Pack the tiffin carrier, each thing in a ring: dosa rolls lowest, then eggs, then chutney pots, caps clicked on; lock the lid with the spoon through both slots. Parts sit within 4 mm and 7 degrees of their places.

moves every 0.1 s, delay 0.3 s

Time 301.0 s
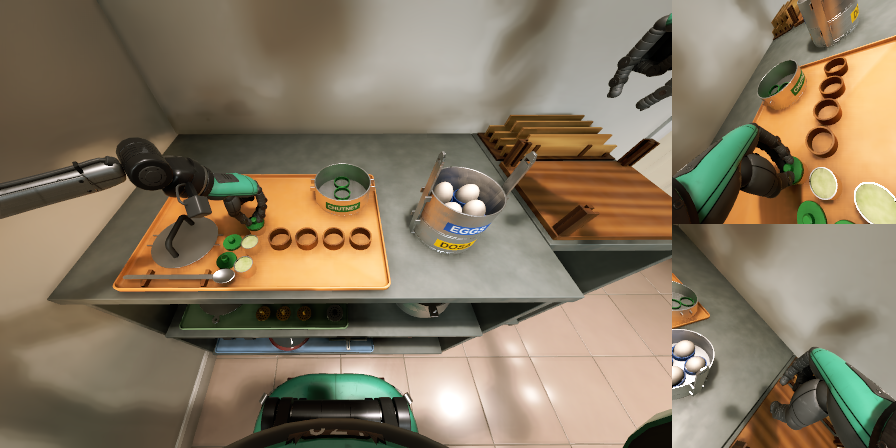C552 R612535340500600500474500596015t515526625i515568626m506543574r490540566l478539560e625519241 L452598328499600499429498429007t513465625i523443625m506442625r490459561l479460555e377536253 E500542

L526481518500512500500t501494498m500503499r500499499
L535485527500516500500
L541486532499518501500
L543486533499519501500e539497547
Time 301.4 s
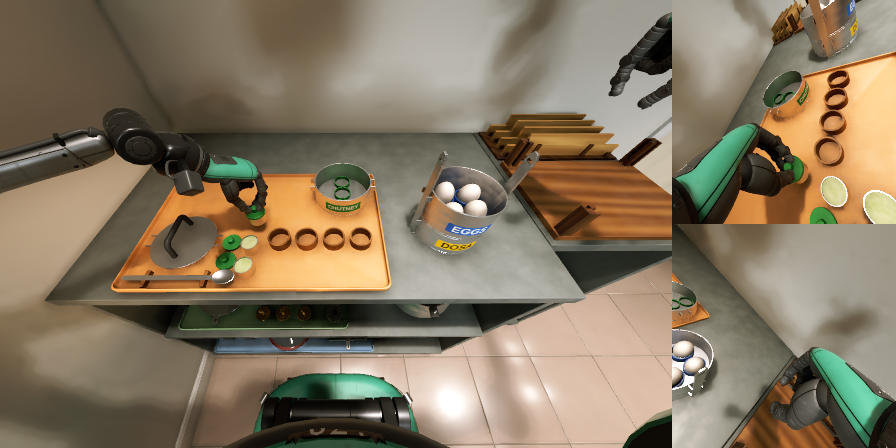C552 R612535340500600500474500596015t515526625i515568626m506543574r490540566l478539560e625518240 L455588329498600497426497432006t514463625i524442626m506442625r490459560l479459554e378534255 E500542

L544485533500519500500e544496545
L544485533501519500500e549497541
L544486533501520500500e555498538
L544485534501520500500
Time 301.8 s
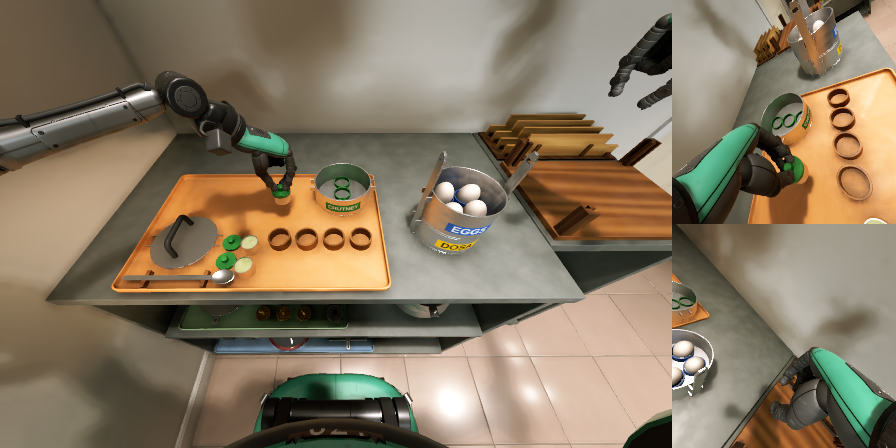C552 R612535340500600500474500596015t515526625i515568626m506543574r490540566l478539560e625518240 L468583340497600497414496449006t514463625i524442626m506442625r490458559l479460554e391534273 E500542

L541487532500518501500
L538488529500517501500
L530494523501514500500
L523502517501511500500
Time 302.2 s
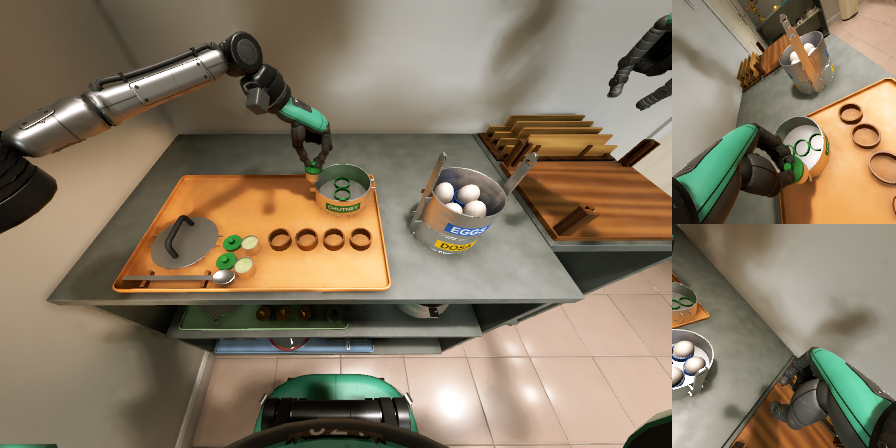C552 R612536340500600500474500596015t515526625i515568626m506543574r490540566l478539560e625519240 L488577355496600498402496478006t514463625i524442626m506442625r490458559l479460554e413533290 E500542

L513513511501506500500
L508520506
L502516504
hold
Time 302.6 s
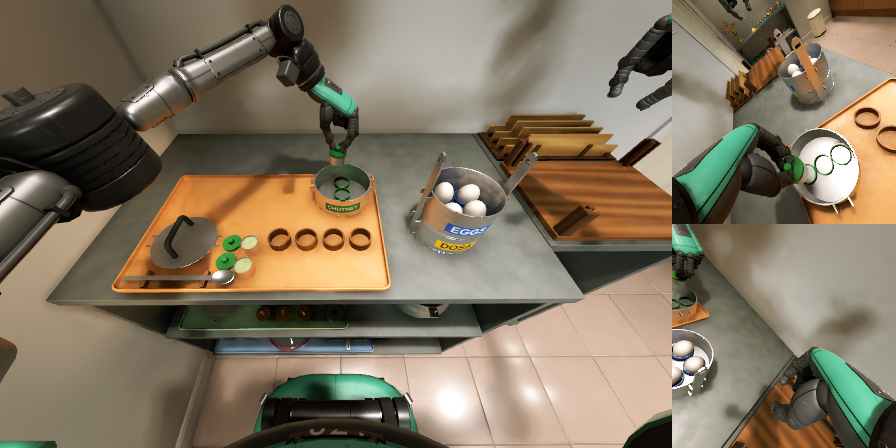C552 R612536340500600500474500596015t515526625i515568626m506543574r490540566l478539560e625519240 L501574365495600499400495499006t514463625i524442626m506442625r490458559l479460554e439531296 E500542

L499500501
hold
hold
L500506501499498500500i498505498
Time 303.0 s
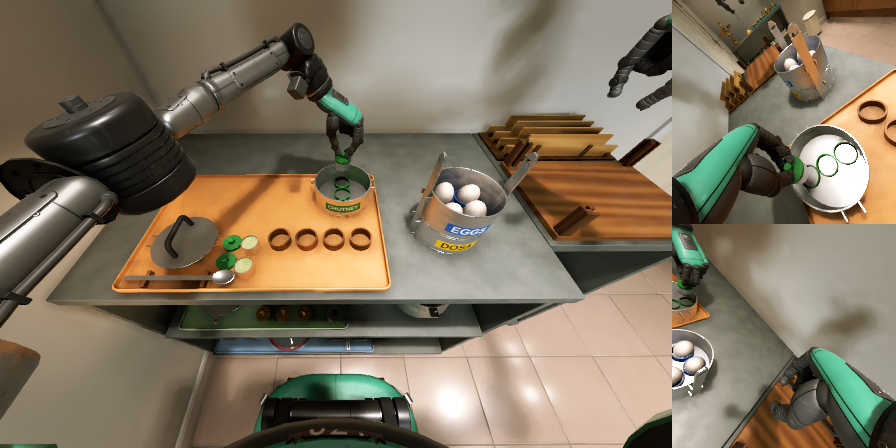C552 R612536340500600500474500596015t515526625i515568626m506543574r490540566l478539560e625518240 L503580367495600499400495501006t514463625i524442626m506442625r490458559l479460554e446533296 E500542

L500516502497495499500
L500524503497493498500
L500528503497493498500
L499525502498495499500
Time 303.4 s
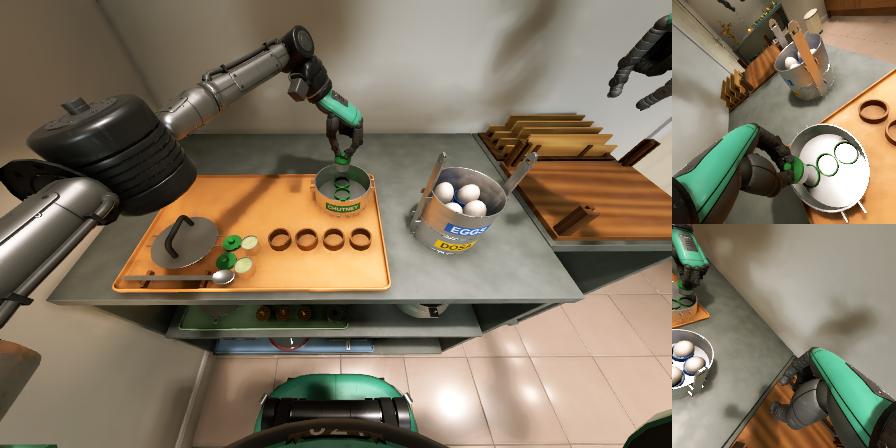C552 R612536340500600500474500596015t515526625i515568626m506543574r490540566l478539560e625519240 L503582367495600498400495499006t514463625i524442626m506442625r490458559l479460554e446534296 E500542

L500519500
L500512500
L500509500t501494498
L499507500t500497499i500502499m500501499
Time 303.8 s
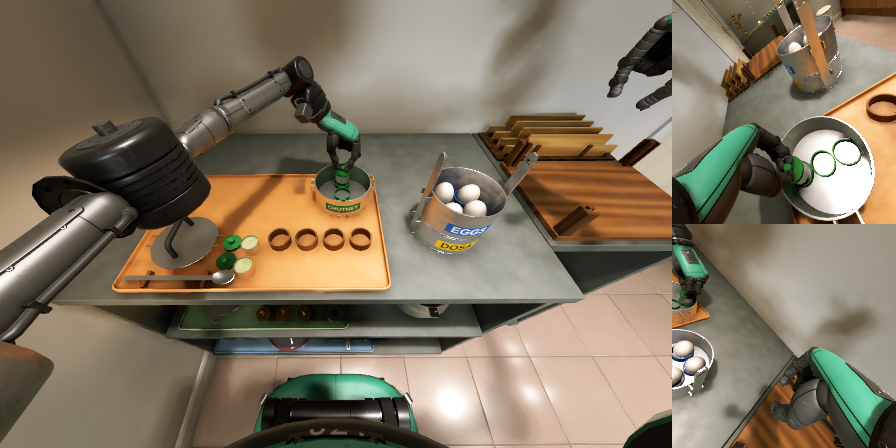C552 R612536340500600500474500596015t515526625i515568626m506543574r490540566l478539560e625519240 L503592368498600494400497491006t514463625i523442625m506443625r490458559l479460554e448539296 E500542

L498504500t500499500i500499500m500499500
L497501500t500501500m500498500
Lt500502500i500498500m500498500
Lt500503500i500498500m500497500
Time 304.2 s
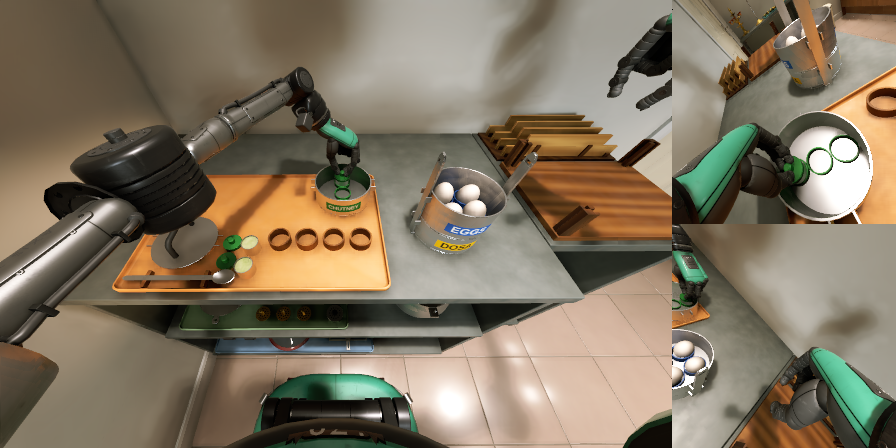C552 R612536340500600500474500596015t515526625i515568626m506543574r490540566l478539560e625519240 L503596368498600494400497491007t514464625i524442625m506443625r490458559l479460554e449541296 E500542

Lt500503500i500496500m500496500
hold
Li499497500m500496501
Li499497500
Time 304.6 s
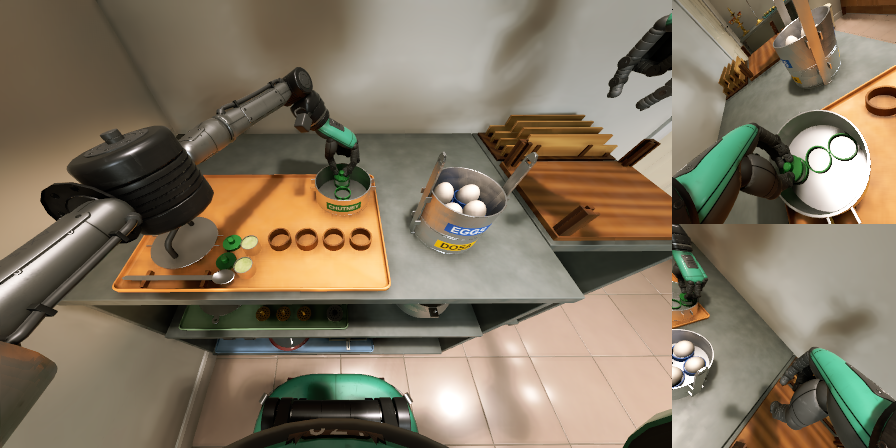C552 R612536340500600500474500596015t515526625i515568626m506543574r490540566l478539560e625519240 L503596368498600494400497491011t514466625i524440625m506440625r490458559l479460554e448541296 E500542

L500492499
L499480499t500501500m500497501
L493474496500498500500t501505500i501498501m500496501r500500502l500500502e474489501
L486478489501495500500t501504500i501499500m500498500e454492499
L474489480501491500500e435498492
